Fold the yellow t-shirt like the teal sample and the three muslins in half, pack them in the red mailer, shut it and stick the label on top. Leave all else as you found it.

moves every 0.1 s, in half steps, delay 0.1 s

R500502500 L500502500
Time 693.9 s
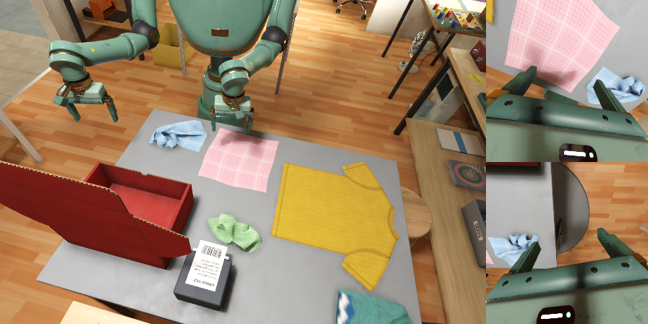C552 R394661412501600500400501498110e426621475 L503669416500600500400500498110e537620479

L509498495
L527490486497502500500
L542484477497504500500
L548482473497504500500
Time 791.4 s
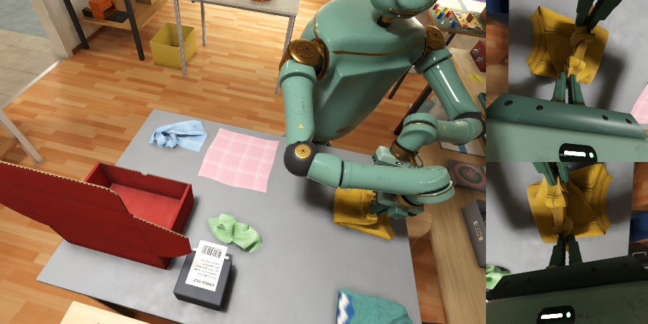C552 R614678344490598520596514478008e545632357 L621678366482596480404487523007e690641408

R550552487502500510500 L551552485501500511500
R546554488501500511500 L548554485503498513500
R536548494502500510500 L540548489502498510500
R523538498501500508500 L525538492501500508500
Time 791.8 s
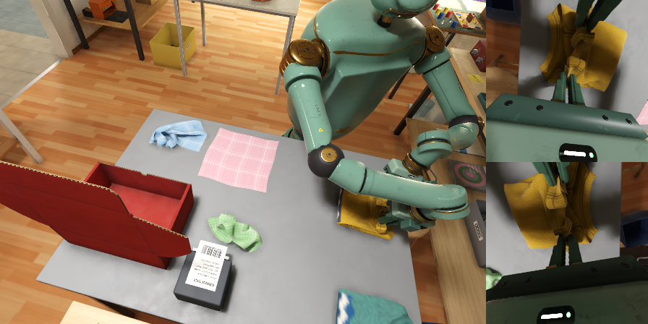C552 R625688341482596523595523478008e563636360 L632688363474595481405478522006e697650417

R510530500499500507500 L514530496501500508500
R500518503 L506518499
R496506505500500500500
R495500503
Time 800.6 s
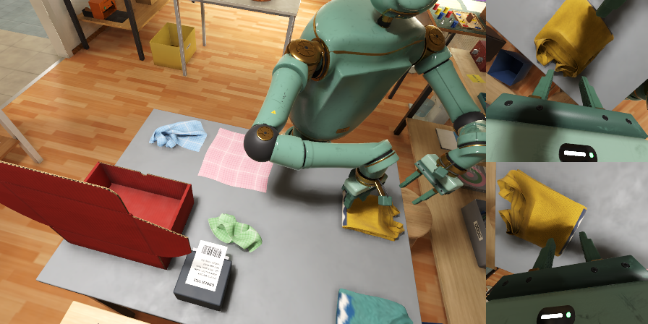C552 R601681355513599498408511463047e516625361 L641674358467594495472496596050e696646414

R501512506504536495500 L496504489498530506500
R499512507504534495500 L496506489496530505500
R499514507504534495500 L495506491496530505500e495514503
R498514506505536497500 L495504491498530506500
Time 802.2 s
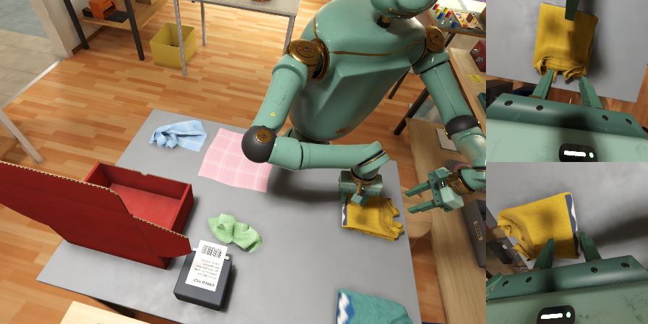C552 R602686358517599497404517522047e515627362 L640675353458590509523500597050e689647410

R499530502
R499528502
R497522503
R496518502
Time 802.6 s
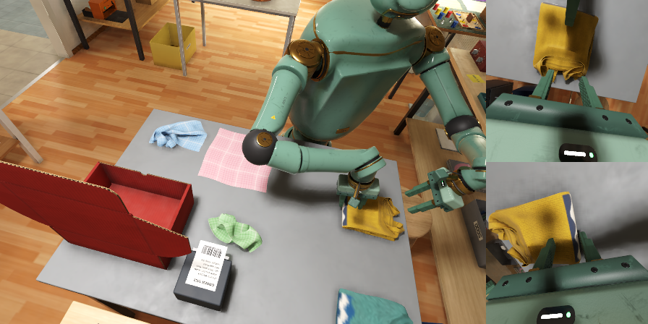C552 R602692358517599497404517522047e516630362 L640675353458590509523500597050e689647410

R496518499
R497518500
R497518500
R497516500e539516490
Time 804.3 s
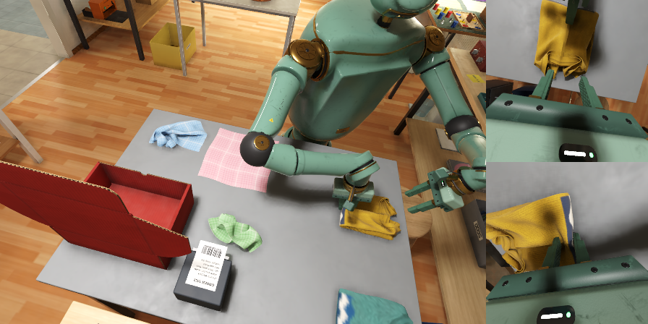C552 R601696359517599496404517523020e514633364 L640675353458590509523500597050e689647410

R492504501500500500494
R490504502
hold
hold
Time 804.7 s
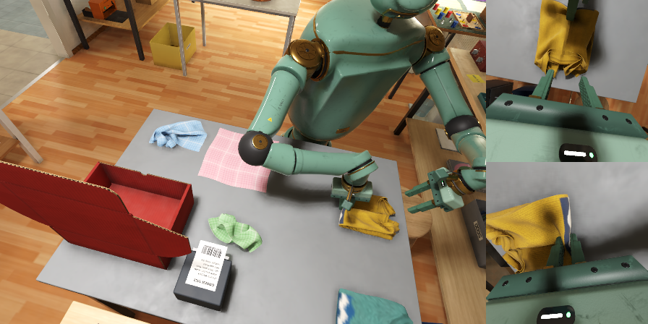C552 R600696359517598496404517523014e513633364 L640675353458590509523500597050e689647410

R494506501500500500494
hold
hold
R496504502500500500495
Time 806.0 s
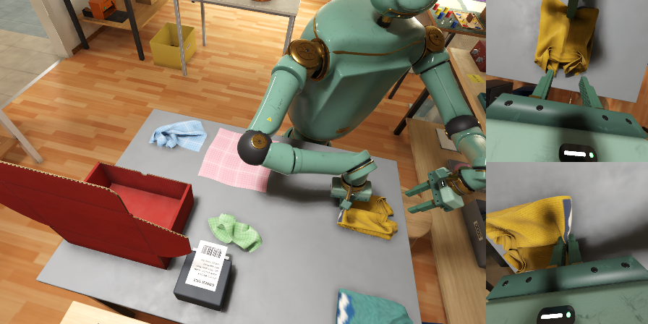C552 R599696359517598496404517523007e513633364 L641675353458590509523500597050e689647410

L445520504502500507504
L434526505502500510500
L434526505502500510500
L434524505502500510500
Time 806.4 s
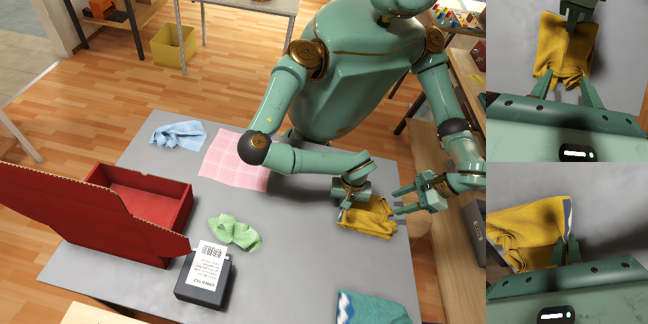C552 R599696359517598496404517523007e513633364 L628680354452587511523500597054e681651410

L437524505502500510500e472526508
L456528503
L479536503500500503503
L489538504
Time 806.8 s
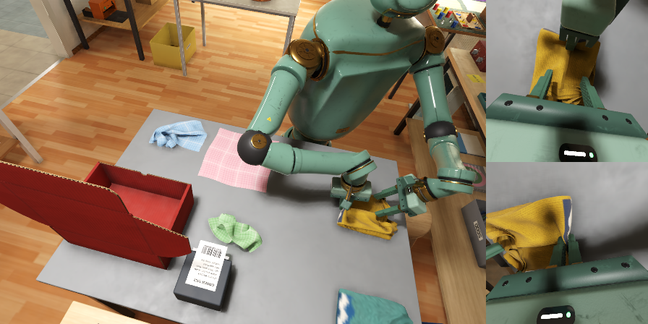C552 R599696359517598496404517523007e513633364 L619686354448585512523500597057e674656411

L492534501
L500528500
L511524499
L521516497
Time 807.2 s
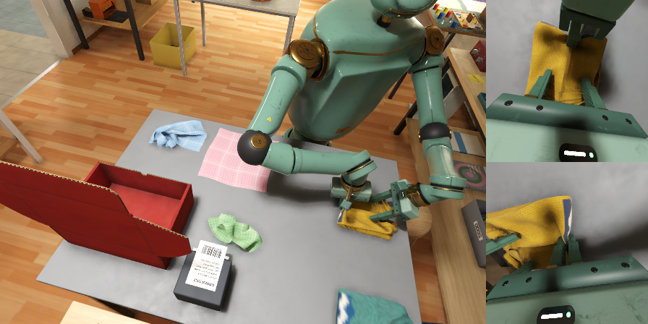C552 R599696359517598496404517523007e513633364 L620692354448584512523500597057e673658413

L526506493
L529502493501500498497
L528502494501500498509
L528502494
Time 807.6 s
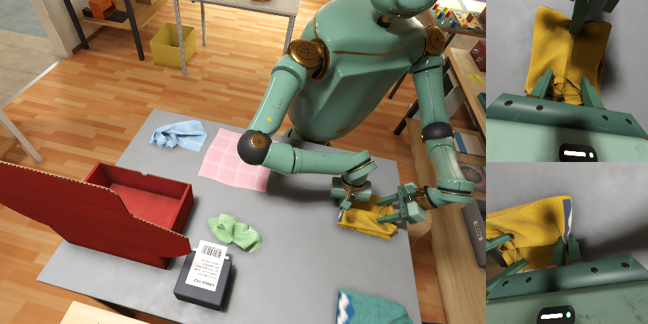C552 R599696359517598496404517523007e513633364 L626693353448585513523500597054e676657413

L528502494
L526502493
L525502495
L524504496
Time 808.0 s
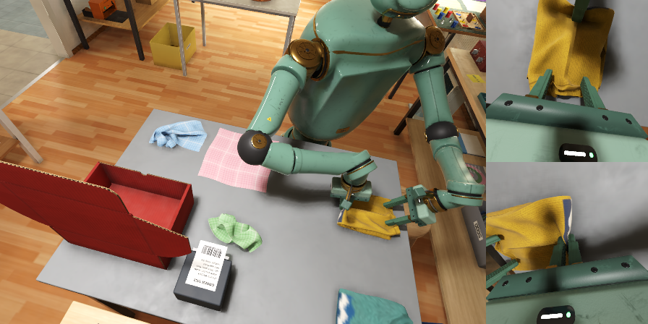C552 R599696359517598496404517523007e513633364 L632693351448584513523500597056e679656413

L524504496
L525504495
L525504495
L522504495
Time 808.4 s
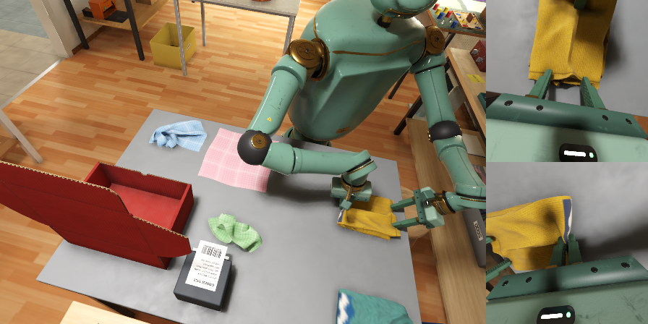C552 R599696359517598496404517523007e513633364 L638694350448585513523500597056e681655413

L522502495
L524504496
L524500496498500499500
L516482500498500493500
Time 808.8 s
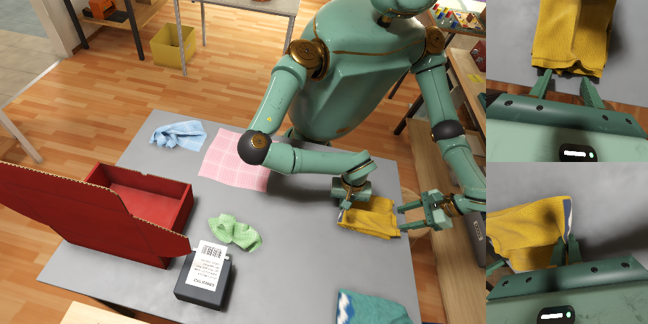C552 R599696359517598496404517523007e513633364 L644694348448585512523500597056e683654412

L506460505496500486500
L502442510495500481500
L504434508495500478500
L502438507497500479500
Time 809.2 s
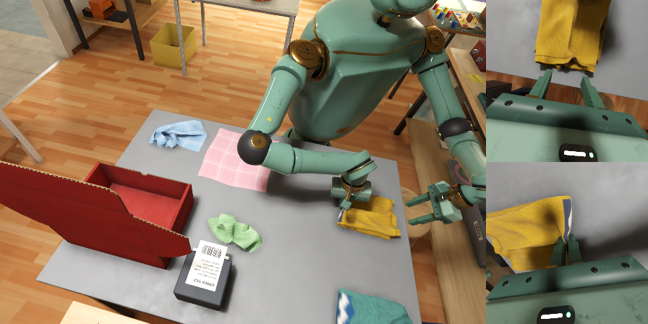C552 R599696359517598496404517523007e513633365 L646682350459591509523501597056e688649411

L502450507498500483500
L501472506
L499490502500500497500
hold
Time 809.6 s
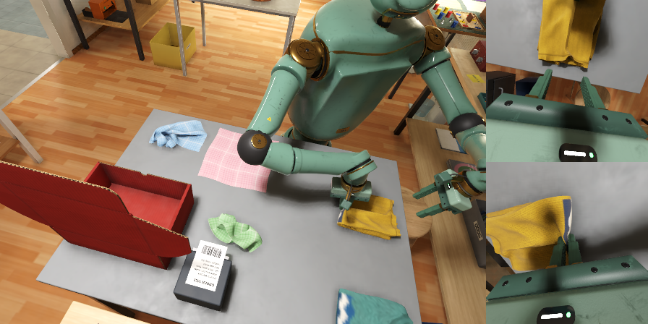C552 R599696359517598496404517523007e513633364 L646675350466594507523500597056e690643409

hold
L496502502
hold
R497504500 L499500504501498498500e511508509
R503490500502500504500 L514490514504486495500
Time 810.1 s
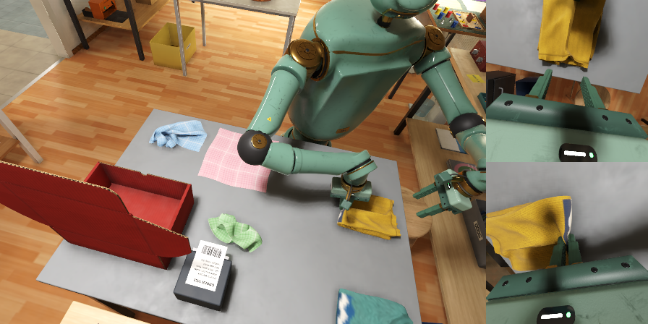C552 R599696359517598496404517523007e513633364 L646675350467594508522500598056e690644409

R510472498502500507500 L531482525506474489500
R513464497502500510500 L541478531507468485500
R514462499502498510500 L540478533507468485500
R517460496502500507500 L531484531506474489500
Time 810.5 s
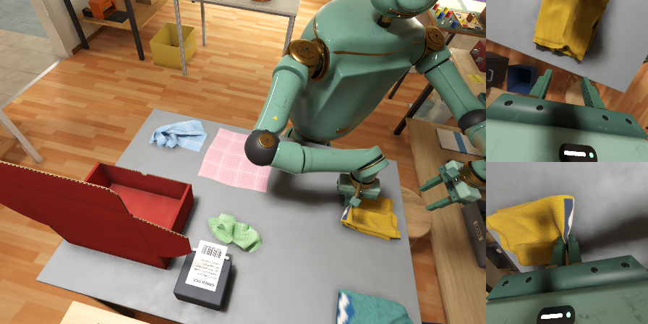C552 R602689358510599498403511523007e519628361 L655671356474596505501495600056e700639413

R519456495502500507500 L525490526505480491500
R521456494502500507500 L522494523503482490500
R521456494501500506500 L521496525502484491500
R521456497501500506500 L520496526502484491500
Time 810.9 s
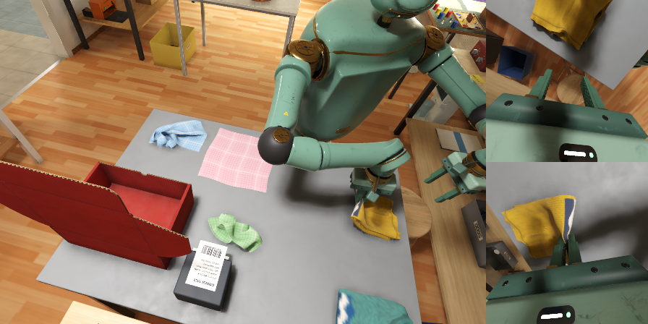C552 R607679357505600499403506523007e526620357 L660669362480598504486493599056e706636416

R521456497502500507500 L520494526502482491500
R519458495502500507500 L519492524502482491500
R519456495502500507500 L518494525502484491493
R515448497 L513496531500490490500e530500533
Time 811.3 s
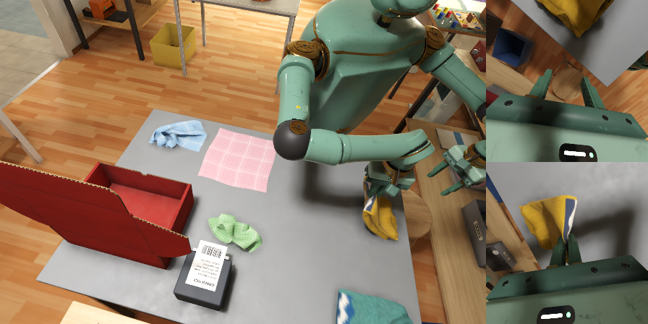C552 R613669356500600500403500523007e534612355 L665668367486599502473494596054e712632420

R510440500 L509496536499494489488e529502531
R507438501 L505496538499496489500
R507438501 L504496537500496487494
R507438501 L505496538500494487500
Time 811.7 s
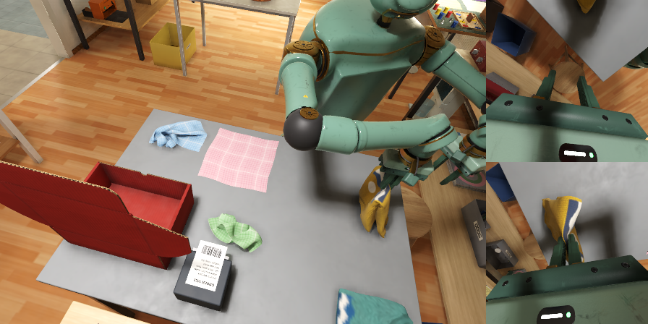C552 R615655355500600500403500523007e537602355 L668667375494600501468498595036e716629423

R506440502500498500500 L504496537499496489500
R495452506500490500500e544472503 L499498523498498493500
R483466512500480500500
R474474512500478500500 L494500501
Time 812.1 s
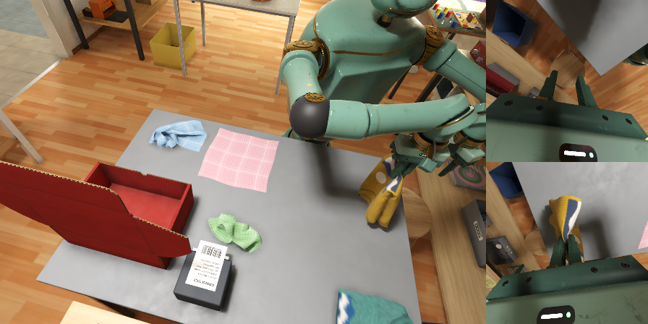C552 R615644357500600500401500516007e537596356 L669667380500600499466501594036e718627425

R474476512500478500500
R484484510
hold
R496502499502498501500
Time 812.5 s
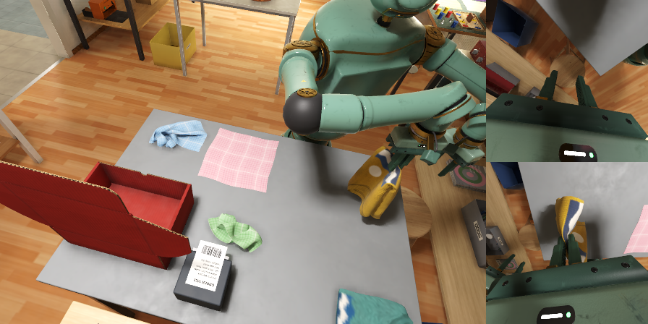C552 R613640358500600500400500506007e534594357 L669667380500600499466501594036e718626425

R496504499
hold
hold
hold
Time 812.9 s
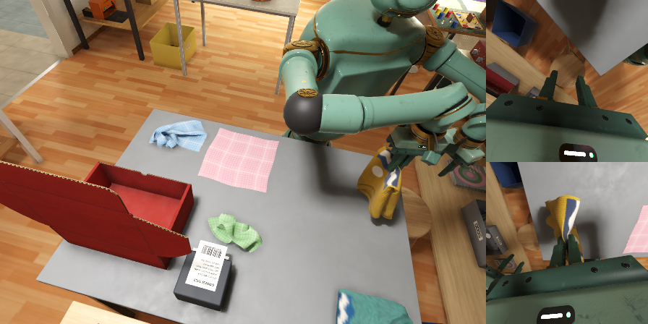C552 R612640358500600500400499505007e534594357 L669667380500600499466500594036e718626425

hold
hold
hold
hold
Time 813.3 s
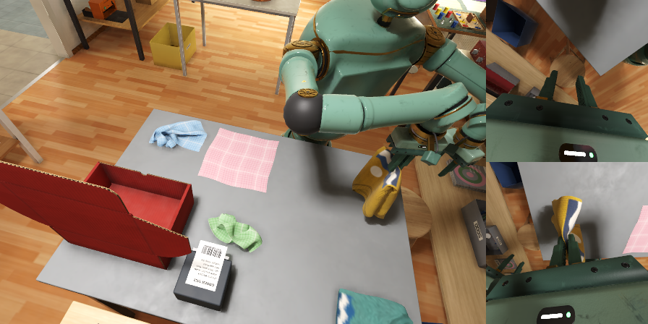C552 R612641358499600500400499505007e534594357 L669667380500600499466500594036e718626425

hold
hold
hold
hold
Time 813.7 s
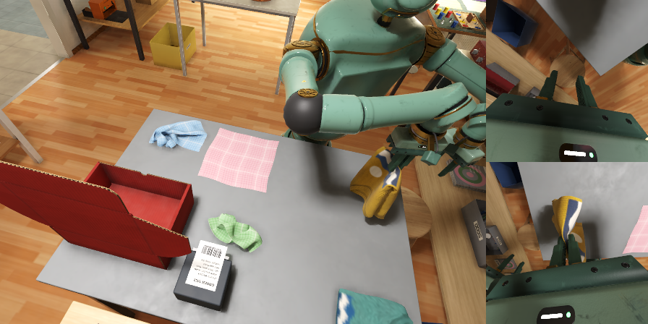C552 R612641358499600500400499505007e534594357 L669667380500600499466500594036e718626425

hold
hold
hold
hold
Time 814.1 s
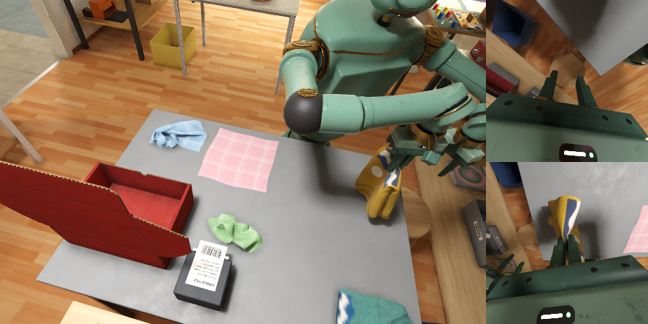C552 R612641358499600500400499505007e534594357 L669667380500600499466500594036e718626425

hold
hold
hold
hold
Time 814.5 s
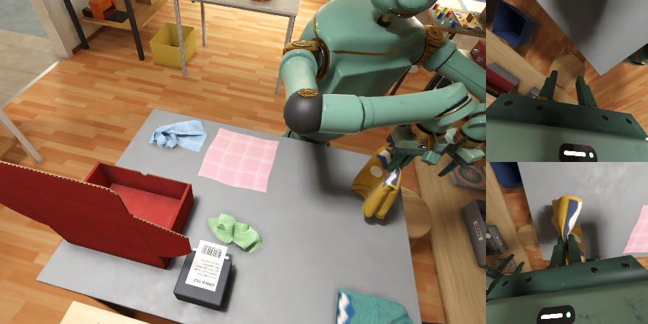C552 R612641358499600500400499505007e534594357 L669667380500600499466500594036e718626425

hold
hold
hold
hold
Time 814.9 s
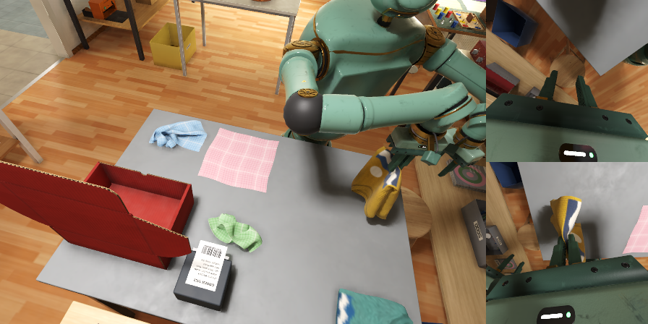C552 R612641358499600500400499505007e534594357 L669667380500600499466500594036e718626425

hold
hold
hold
hold
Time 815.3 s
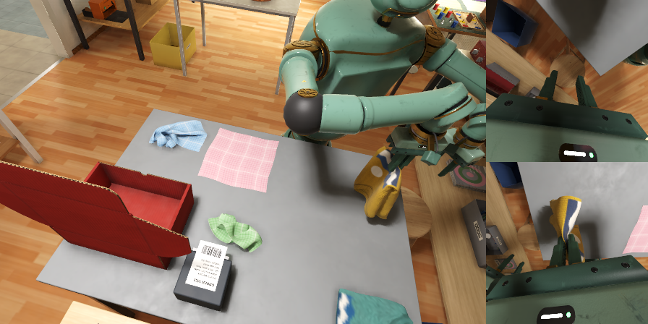C552 R612641358499600500400499505007e534594357 L669667380500600499466500594036e718626425

hold
hold
hold
hold
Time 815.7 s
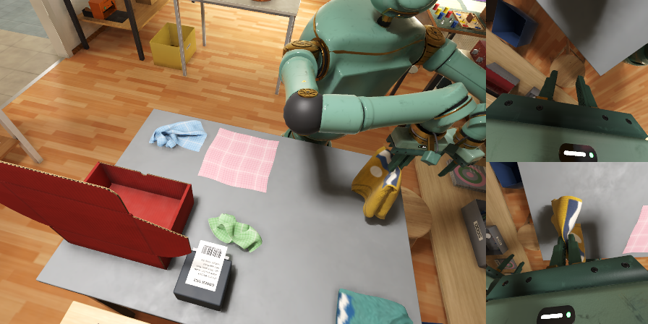C552 R612641358499600500400499505007e534594357 L669667380500600499466500594036e718626425

hold
hold
hold
hold
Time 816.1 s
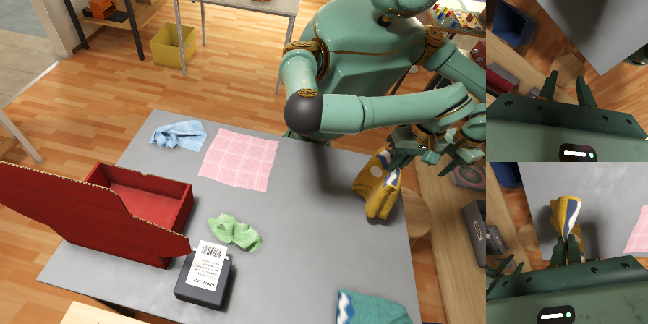C552 R612641358499600500400499505007e534594357 L669667380500600499466500594036e718626425

hold
hold
R496498502 L494496501
R495486503e541448510 L493484502e519466524
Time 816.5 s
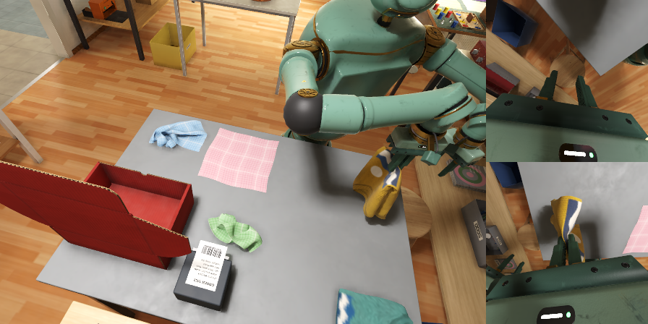C552 R613640358499600500400499505007e534594357 L669666380500600499466500594036e718626425

R496468505498500499500e541408523 L495466503e521424531
R495450503e541396529 L496450502498500499500e516410534
R493448505e545404527 L493448502e512418533
R494454501e549416525 L494452501e510428532
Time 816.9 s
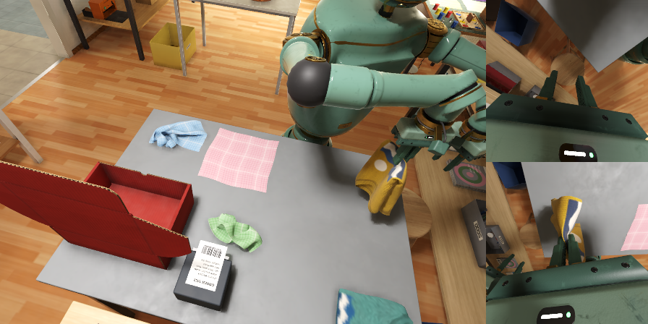C552 R612631359500600499400500506007e533575363 L669657380501600499466501594036e718606427

R497464497e552430519 L496460499e510442532
R496478499e554446513 L496476499e510458529
R494494501502500501500e555468506 L496492499502500501500e514484527
R496502499e552488499 Le518504522
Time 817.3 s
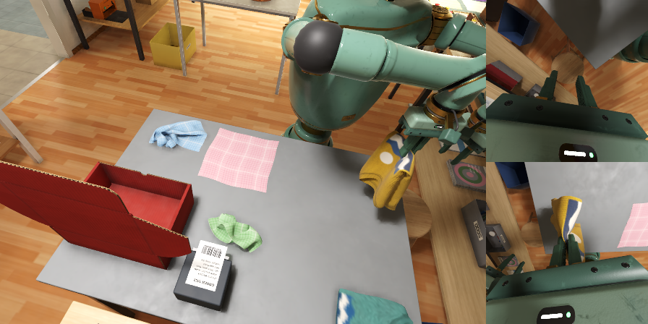C552 R612625359500600500400500506007e534563367 L669651380500600500466500594036e717594428

Re548496498 L497502500
hold
hold
hold
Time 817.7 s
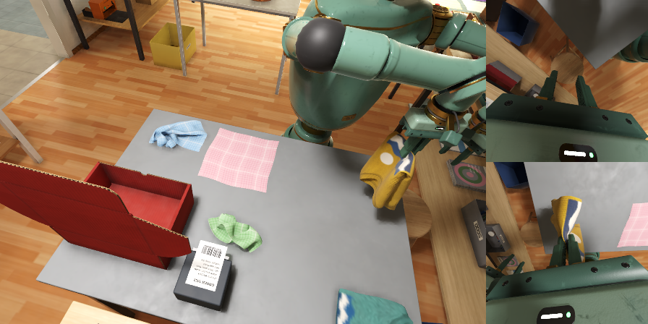C552 R613625358499600500400499506007e534563367 L669652380500600500466500594036e717594428

B499498498
L496500499 B498493491
B496484480
B493475469
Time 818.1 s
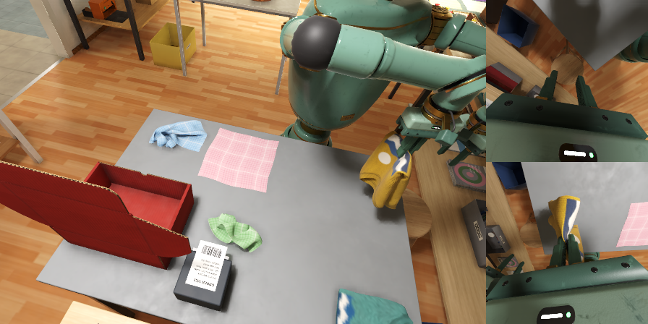C552 R607625358499600500400499509007e528563369 L663652377499600500469500595036e712594424

R487502500500500497500 B490467459
B487457449
B486441455
B486431458
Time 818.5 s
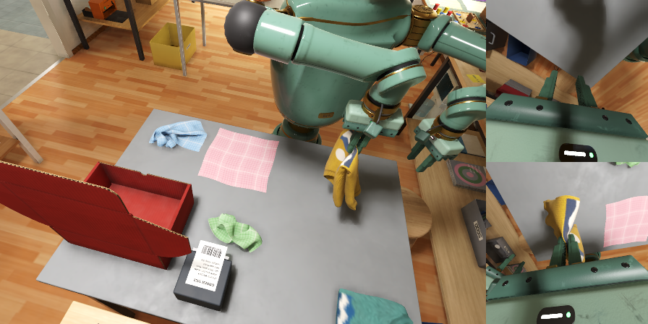C552 R571625359500600500403500524007e501564379 L630651369500600499484501599036e690596409

B483440439
B480446430
B479450429
B480453432
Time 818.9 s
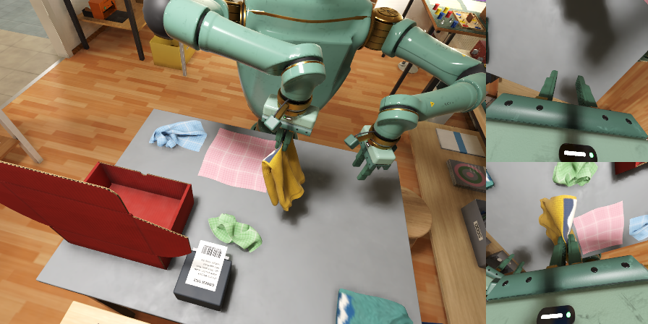C552 R523625364500600500409500542007e459564397 L583651363500600500503500600036e649596392

B482457438
B485461445
B487466454
B490473464
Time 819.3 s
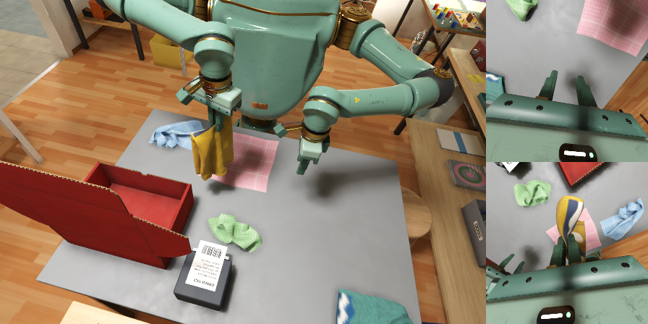C552 R487626377501600500417500556007e429564421 L546651367500600500519500598036e616596385

B494480475
B497489486
hold
hold
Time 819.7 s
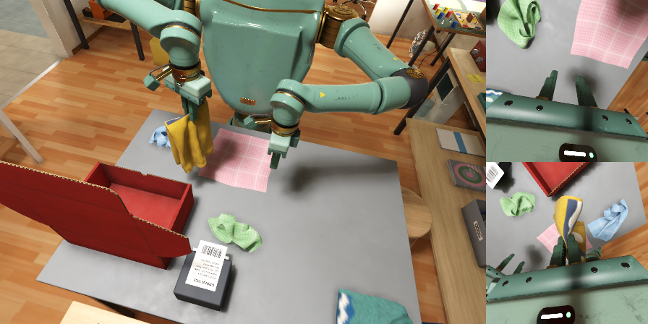C552 R476626382501600500420500560007e421564429 L535651369500600500524500597036e606596383

hold
hold
hold
hold
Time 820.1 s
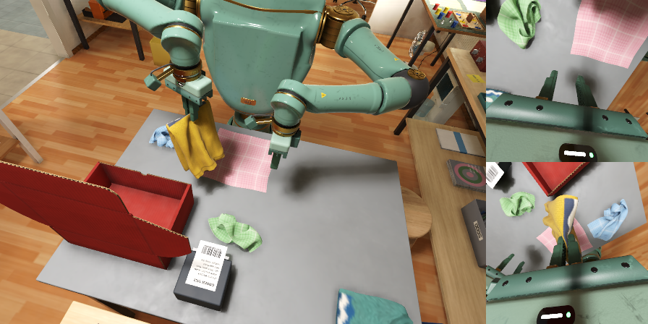C552 R476626382500600500420500560007e421564429 L535651369500600500524500597036e606596383

hold
hold
hold
hold
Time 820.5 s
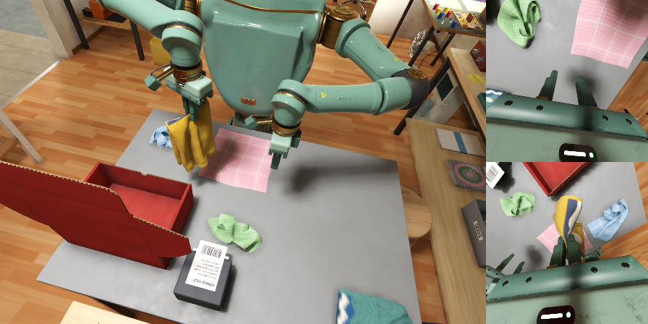C552 R477625382500600500420500560007e421564429 L535651369500600500524500597036e606596383

hold
hold
hold
hold
